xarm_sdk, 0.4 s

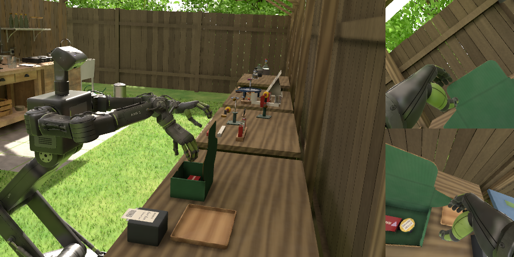R 641 -131 1018, 4 22 -97, 96 -27 -2, 66, tips 15 7 124, 21 87 126, 4 87 126, -13 87 122, -28 89 109. L 670 92 1113, 75 -11 -65, -65 4 -76, 44, tips 15 -17 124, 21 -76 125, 4 -76 125, -12 -77 122, -27 -79 109. Base. Camera 962 -1571 1514, -19 95 -25, 98 21 5
right.set_servo_cartesian([641.2, -130.9, 1018.3, -178.8, -13.1, 74.2])
right.set_gripper_position(580)
right.move_thumb(15.1, 6.6, 124.4)
right.move_index(21.4, 86.9, 125.5)
right.move_middle(3.9, 87.3, 125.6)
right.move_ring(-12.5, 87.1, 121.5)
right.move_little(-27.9, 89.3, 109.2)
left.set_servo_cartesian([670.2, 92.1, 1112.6, -130.5, -2.3, -96.4])
left.set_gripper_position(388)
left.move_thumb(14.7, -17.2, 124.2)
left.move_index(20.9, -76.0, 125.2)
left.move_middle(4.1, -76.0, 124.8)
left.move_ring(-12.4, -77.3, 121.6)
left.move_little(-27.3, -79.3, 109.2)
base.move(0.0, 0.0, 0.0)

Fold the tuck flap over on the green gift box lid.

right.set_servo_cartesian([695.9, -173.5, 1036.5, -178.9, -37.1, 76.6])
right.move_thumb(15.0, 6.2, 124.4)
right.move_index(21.3, 87.1, 125.5)
right.move_middle(3.8, 87.3, 125.6)
right.move_ring(-12.4, 86.6, 121.3)
left.set_servo_cartesian([699.6, 42.6, 1132.2, -125.1, -3.1, -93.7])
left.set_gripper_position(390)
left.move_thumb(14.7, -16.9, 124.2)
left.move_index(20.9, -76.4, 125.2)
left.move_middle(4.1, -75.8, 124.8)
left.move_ring(-12.4, -77.2, 121.6)
left.move_little(-27.2, -79.4, 109.2)
base.move(0.0, -0.1, 0.0)
